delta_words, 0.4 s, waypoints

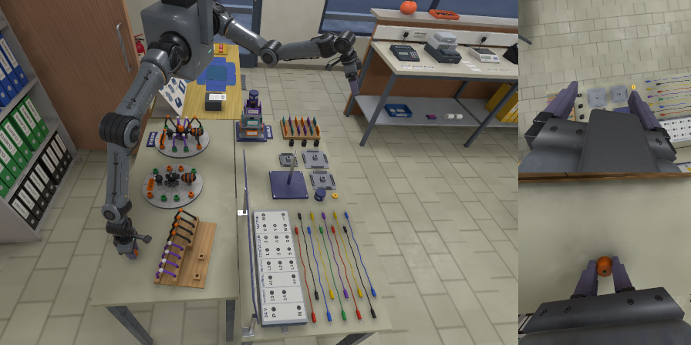R -432 1113 543, 0 100 0, 9 0 -100, 28. L 491 613 1147, 50 87 -6, -21 5 -98, 94. Base. Camera 1133, 6 73 68, 100 -8 0

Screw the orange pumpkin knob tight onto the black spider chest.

R right 9 up 33 away 43 ccw 6 close 28 L right 0 B500500500
